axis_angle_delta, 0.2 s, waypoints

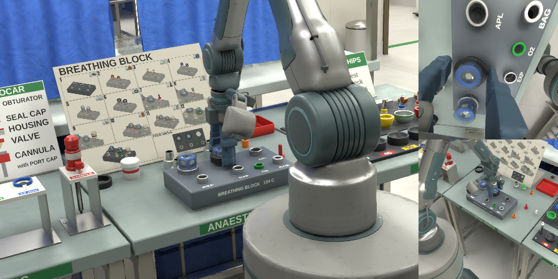R 494 14 65, -1 1 -100, -100 0 1, 68. Base. Camera -941 559 673, 89 -31 -34, -35 -93 -6

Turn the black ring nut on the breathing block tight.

position: 0.3 -0.3 0.0; rotation: 0.00 0.01 1.00 6.0; gripper: 5.4
base: 0.0 0.0 0.0
